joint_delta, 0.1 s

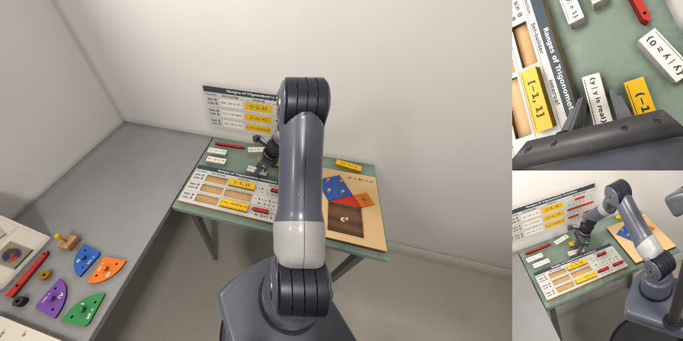R joints 26 53 85 38 40 79, 554 -142 23, 30 30 -91, 71 -71 0, 46. Torso joints 497. Base. Camera 12 120 719, 59 -28 -76, -42 -91 0

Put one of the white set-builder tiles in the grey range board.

R501501500500500499460 B500500500
